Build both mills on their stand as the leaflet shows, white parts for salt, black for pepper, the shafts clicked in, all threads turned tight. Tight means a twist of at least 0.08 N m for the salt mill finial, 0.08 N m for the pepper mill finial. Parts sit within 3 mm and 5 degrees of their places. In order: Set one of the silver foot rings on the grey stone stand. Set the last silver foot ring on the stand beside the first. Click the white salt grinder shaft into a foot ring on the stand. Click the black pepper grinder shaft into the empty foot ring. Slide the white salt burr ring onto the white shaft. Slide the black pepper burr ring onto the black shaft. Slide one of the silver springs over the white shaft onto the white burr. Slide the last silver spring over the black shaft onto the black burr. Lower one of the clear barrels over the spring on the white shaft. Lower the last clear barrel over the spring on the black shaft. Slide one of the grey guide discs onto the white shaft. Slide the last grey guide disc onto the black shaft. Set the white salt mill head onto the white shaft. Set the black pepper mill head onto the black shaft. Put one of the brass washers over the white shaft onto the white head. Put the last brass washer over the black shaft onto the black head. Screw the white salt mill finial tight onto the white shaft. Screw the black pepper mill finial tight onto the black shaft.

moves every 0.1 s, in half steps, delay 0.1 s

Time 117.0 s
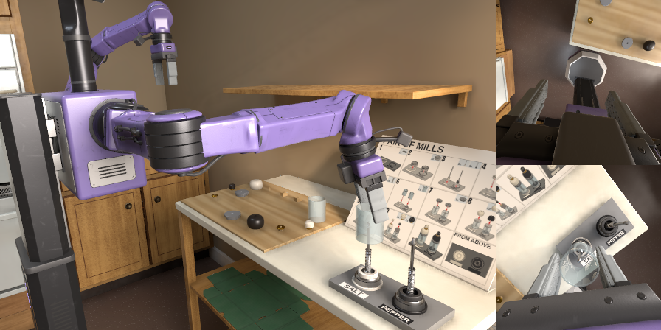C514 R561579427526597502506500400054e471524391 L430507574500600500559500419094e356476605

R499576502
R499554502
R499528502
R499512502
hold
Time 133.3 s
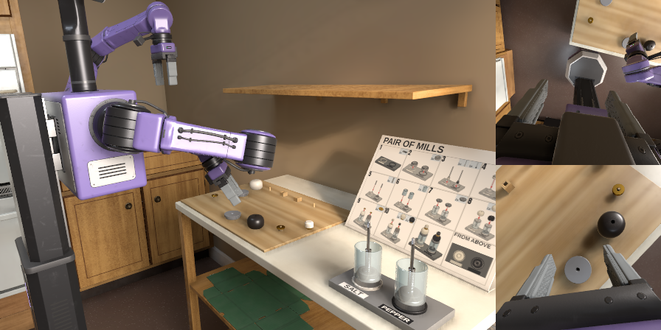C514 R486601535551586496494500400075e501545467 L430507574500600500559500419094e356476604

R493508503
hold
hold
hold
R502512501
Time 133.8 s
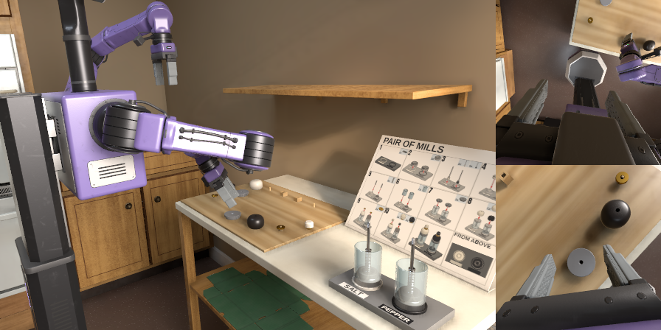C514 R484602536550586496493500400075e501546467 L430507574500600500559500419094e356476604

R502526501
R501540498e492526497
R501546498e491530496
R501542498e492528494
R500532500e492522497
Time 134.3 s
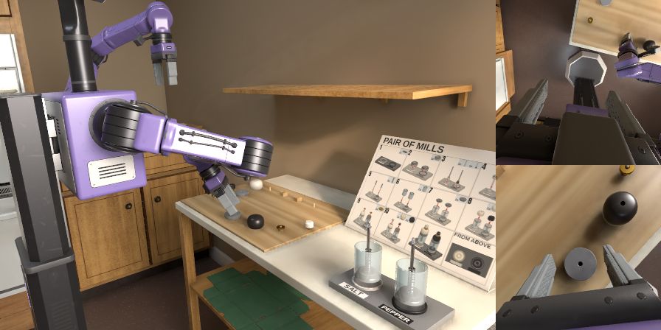C514 R485611536550586496493500400075e499551467 L430507574500600500559500419094e356476604

Re497510498
hold
R500502500
R500500500
hold
R500500500500500500466
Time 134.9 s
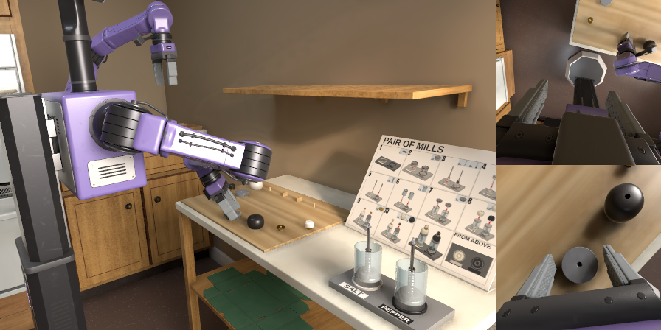C514 R485613536550586496493500400075e499552467 L430507574500600500559500419094e356476604

R500500500
hold
hold
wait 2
R501478498
R503456495
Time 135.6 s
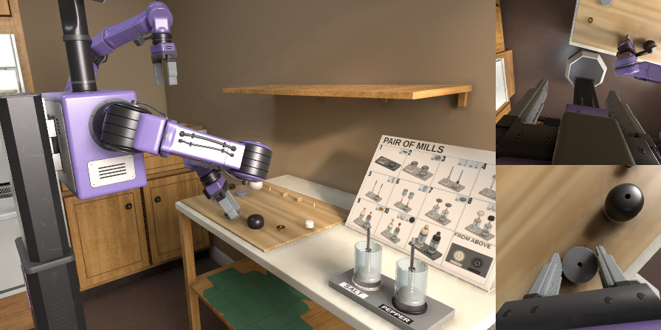C514 R485612536550586497493500400054e499552467 L430507574500600500559500419094e356476604

R518434478500498503500e517464468
R536424457499498504500e521460439
R554428433500498507500e519462403
R568436418499498509500e511464383
R575448408499496509500e500468368
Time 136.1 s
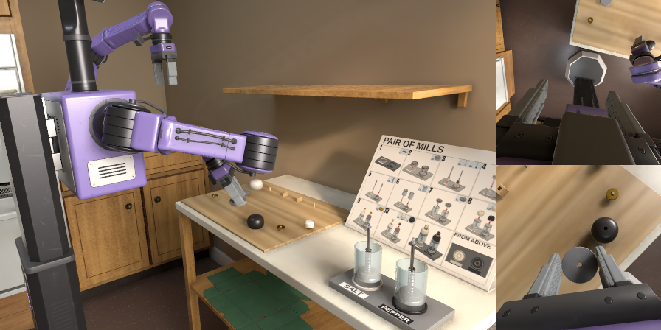C514 R493596526547588498495501400054e503543451 L430507574500600500559500419094e356476605

R575454404500496507500e486470368
R576460402499498504500e476466368
R576462399499500504500e464464374
R576464399e455464380
R574464398e446464389
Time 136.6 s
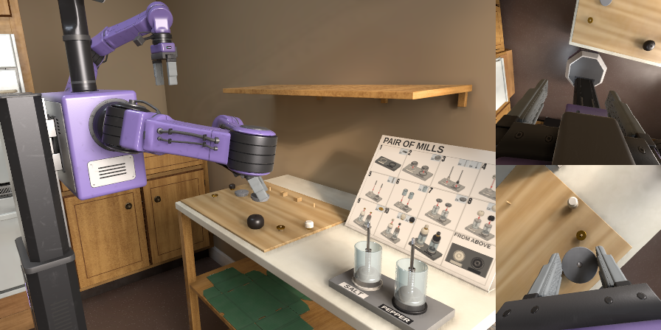C514 R511587503542591499496501400054e497535420 L430507574500600500559500419094e356476605

R573462397500502500500e440462401
R571460396498504499500e437464409
R568458396500506497500
R567458395498506496500
R568458394499508494500
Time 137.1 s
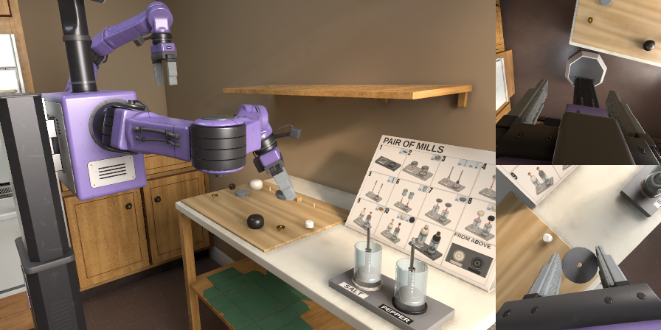C514 R527578479543590498494500400054e482527400 L430507574500600500559500419094e356476604

R568460394499508494500
R567460391499510494500
R566462392499508494500e444478465
R567466391499508494500
R569472392499508494500
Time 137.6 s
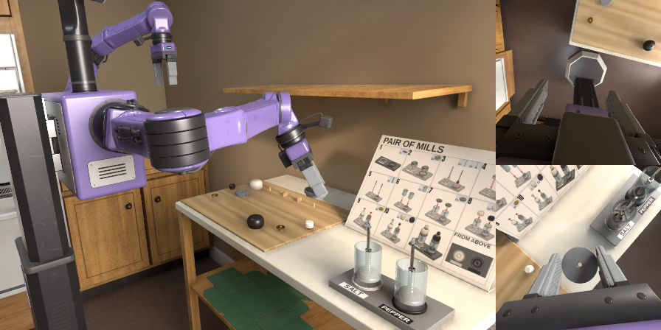C514 R543569454546588494487500401054e468522389 L430507574500600500559500419094e356476604

R570478390499510494500
R570486390499508494500
R564504398498508496500
R556520414498506496500
R538534443
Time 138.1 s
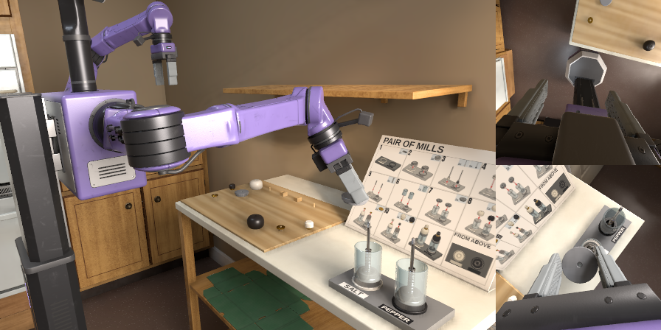C514 R559568429549587490481500402054e463522387 L430507574500600500559500419094e356476605

R522536469500502497500
R507526490
hold
hold
hold
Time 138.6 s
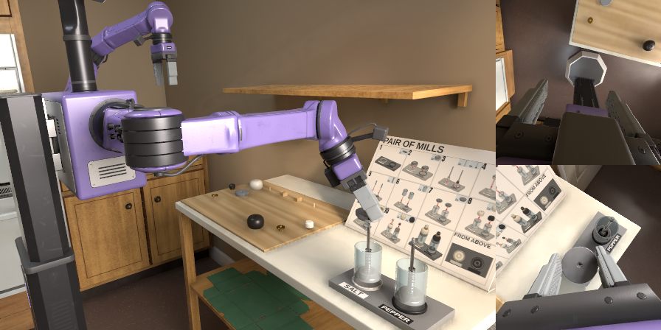C514 R561572426549586490480500402054e463522387 L430507574500600500559500419094e356476604

R500500500
hold
R502506501
R502512501
R500518500
R500520500
R500516500
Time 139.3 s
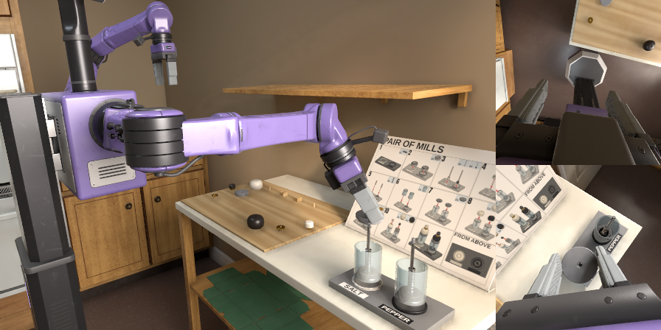C514 R561575426549586490480500402054e463523387 L430507574500600500559500419094e356476604

hold
hold
hold
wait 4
R501516498
R501534498
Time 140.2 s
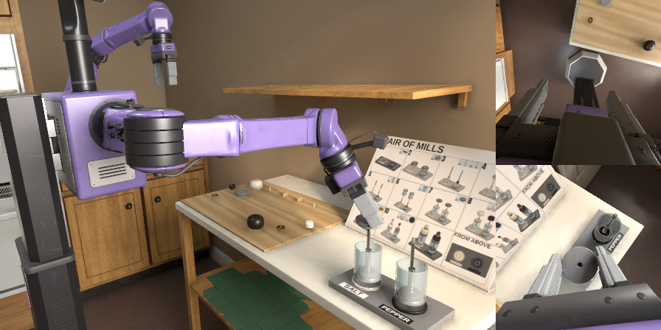C514 R561577427549586490480500402054e464523387 L430507574500600500559500419094e356476604

R503556500
R503564500
R501560498
R501544498
R501526498
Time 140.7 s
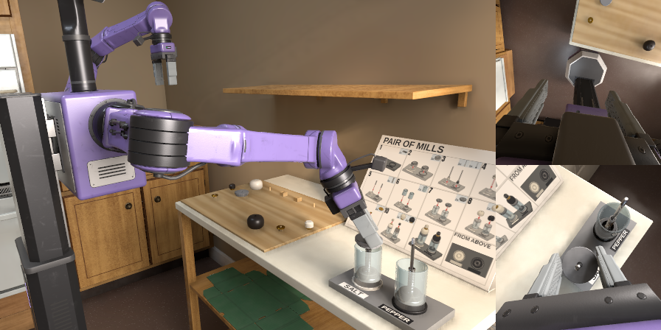C514 R561589427549587490480500402054e465523388 L430507574500600500559500419094e356476605

hold
hold
hold
R503502500500500500514
hold
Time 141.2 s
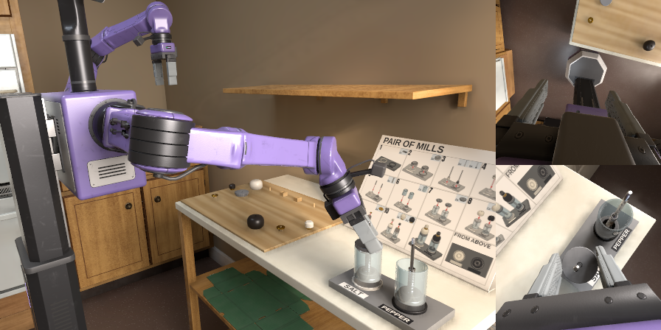C514 R561590426550586490480500402068e465523388 L430507574500600500559500419094e356476605

hold
hold
hold
hold
hold
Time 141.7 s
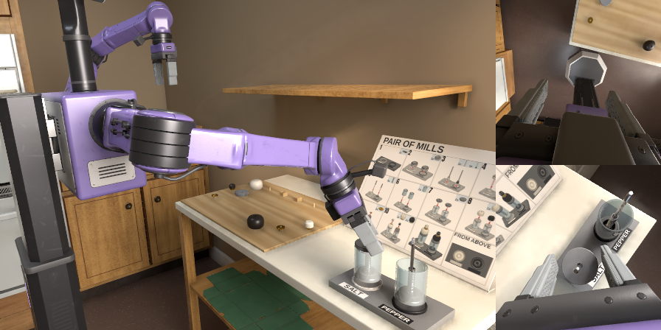C514 R561591426550586490480500402068e466523388 L430507574500600500559500419094e356476604

R495482504500500500508
R486464512500502500500
R462456537500504500500
R439466562500506500500e492490497
R424482583500506500500e500490503
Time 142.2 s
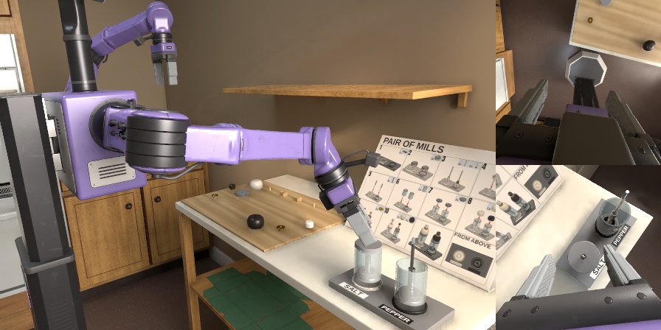C514 R554584434550586489478500403076e463523387 L430507574500600500559500419094e356476605

R419498594499506502500
R419510602499502502500
R424514608
R429520611500494500500
R434522615500490500500
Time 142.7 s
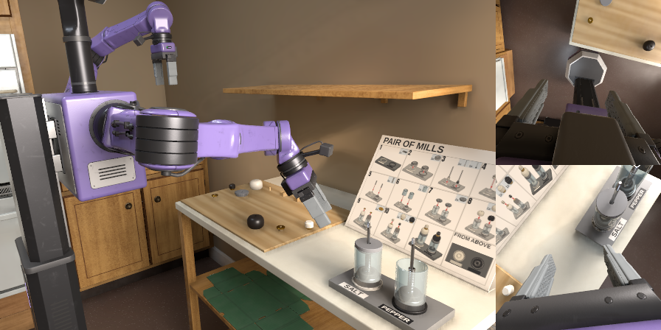C514 R538585455550586488477500403076e470524390 L430507574500600500559500419094e356477604

R440524619500486500500
R448524622500484500500
R456524625501480498500
R462522627501478498500
R468520629501474498500
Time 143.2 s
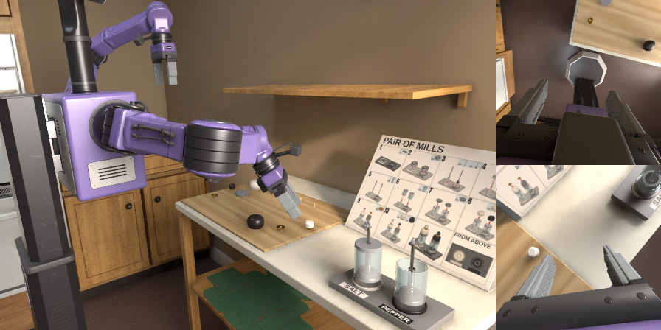C514 R526591484552586495490500400076e486531404 L430507574500600500559500419094e356477604

R472518630500472497500
R475518632500470497500
R477514633501470498500e546536601
R479512634502470501500e538534603
R477510633502470501500e529530604
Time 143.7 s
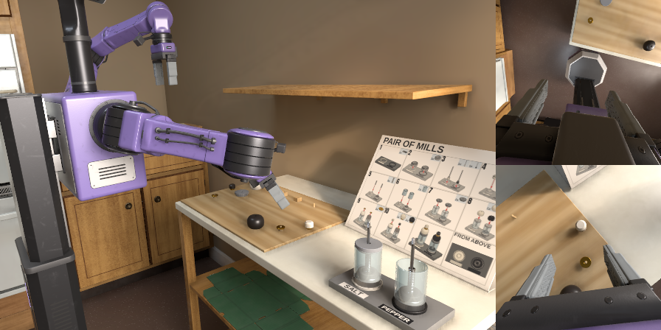C514 R520595514552585506513500401076e499539427 L430507574500600500559500419094e356476604

R474508634500472500500e524526605
R473504632501472498500e516522606
R470502633503476500500e509516609
R467502631502478501500e500516610
R463500628502480501500e492514612
